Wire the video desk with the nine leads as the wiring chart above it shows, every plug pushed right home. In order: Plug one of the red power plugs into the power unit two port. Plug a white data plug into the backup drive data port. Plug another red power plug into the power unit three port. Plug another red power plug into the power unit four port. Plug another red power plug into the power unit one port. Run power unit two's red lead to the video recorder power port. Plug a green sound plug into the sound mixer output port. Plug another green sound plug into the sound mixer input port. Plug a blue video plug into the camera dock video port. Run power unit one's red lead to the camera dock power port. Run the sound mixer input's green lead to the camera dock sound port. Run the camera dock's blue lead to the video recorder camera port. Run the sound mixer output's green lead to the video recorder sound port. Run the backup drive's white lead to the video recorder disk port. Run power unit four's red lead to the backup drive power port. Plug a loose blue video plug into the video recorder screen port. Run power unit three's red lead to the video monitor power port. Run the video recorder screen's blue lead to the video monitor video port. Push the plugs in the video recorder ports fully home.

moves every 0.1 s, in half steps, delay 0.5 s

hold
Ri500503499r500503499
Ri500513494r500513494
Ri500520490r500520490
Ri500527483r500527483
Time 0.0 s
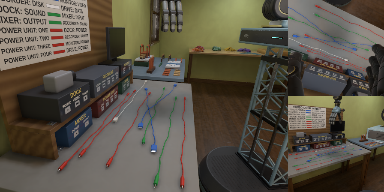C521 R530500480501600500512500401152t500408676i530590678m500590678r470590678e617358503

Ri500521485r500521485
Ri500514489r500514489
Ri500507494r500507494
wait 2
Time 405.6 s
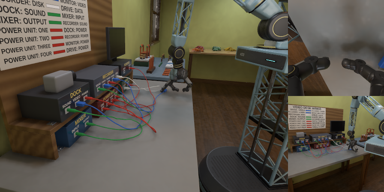C521 R569600542523596517412513546023t500475657i530625656m500522660r470625657e572420516

R527474476511520501500t500499500i500498502m500502500e513476457
R490474501517504503500t500498500i500500501m500503500e506482432
R456482533523490504500i500501499e492500413
R431498553523480504500e480520415
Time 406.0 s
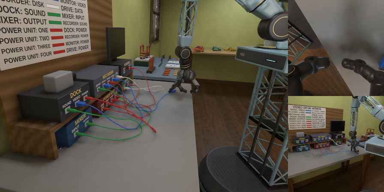C521 R581600535527596511425513565024t500475657i530626656m500522660r470625657e573419515

R426510561520476505500e470538423
R431516560518478505500i500503498
R438512552515480506500
R462508531510486503500i500502498
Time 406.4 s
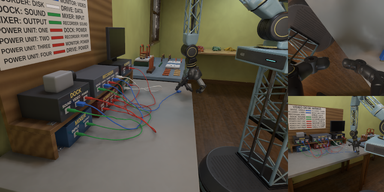C521 R585595532526595517434505575027t500474657i530624658m500524660r470625657e574415501

R486504513
hold
hold
hold
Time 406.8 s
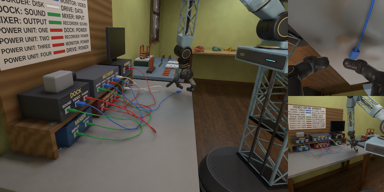C521 R572597543520593531425495566028t500474657i530623658m500525660r470625657e569421492

hold
R499498502
hold
R499500502
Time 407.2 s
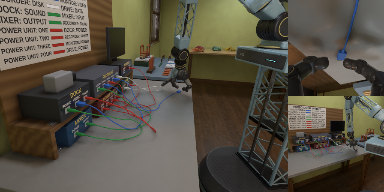C521 R567598548517592536421491561029t500473657i530625656m500525660r470625657e567424488

hold
hold
hold
R492502507502508501500
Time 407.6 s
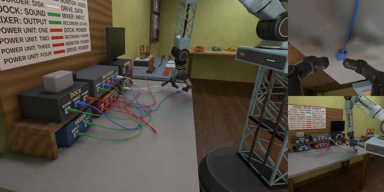C521 R567598548517592536421491561029t500473657i530625656m500525660r470625657e567424487

R483508513502516501500
R479516516500520500500
R482524515498518499500
R491532508500512500500
R496536502
